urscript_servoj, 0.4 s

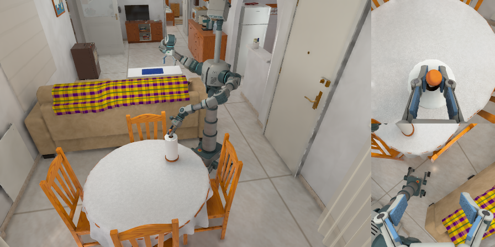R joints 142 58 -93 112 -56 107 -136, 344 -259 1447, 20 5 -98, 28 -96 0, 96. L joints 91 18 -119 81 -139 46 -92, 678 63 1037, 71 -8 -70, -13 -99 -1, 20. Torso joints 518. Base. Camera 1690 1143 2190, -61 -54 -58, -67 74 0
servoj([2.4756, 1.0122, -1.6249, 1.9563, -0.9777, 1.8699, -2.3756]) # right
rq_move(0) # right
servoj([1.5958, 0.3168, -2.0815, 1.4156, -2.4191, 0.7968, -1.6088]) # left
rq_move(202) # left
set_torso([0.518])
set_base([0.000, 0.000, 0.0000])

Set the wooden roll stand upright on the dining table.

servoj([1.5669, 0.3065, -2.0851, 1.3898, -2.4380, 0.7836, -1.6002]) # left
rq_move(224) # left
set_base([0.000, 0.000, -0.0001])
